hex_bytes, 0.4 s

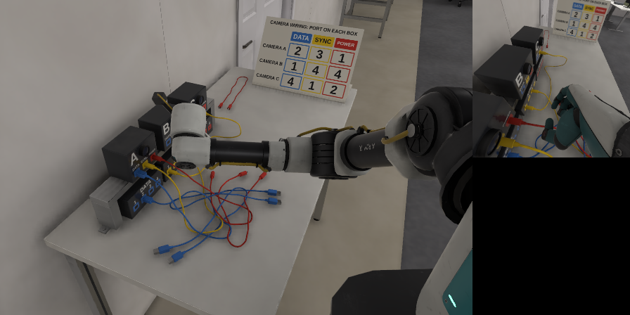R -140 583 747, -45 89 11, 54 17 82, 11, tips 18 29 106, 18 66 108, 7 43 74, -10 40 66, -21 40 59. Base. Camera 722, 0 62 79, 100 -1 0

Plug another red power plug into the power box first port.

5C7A587A154B8729D4E32800800800800800800800800800800800800800800800800800800
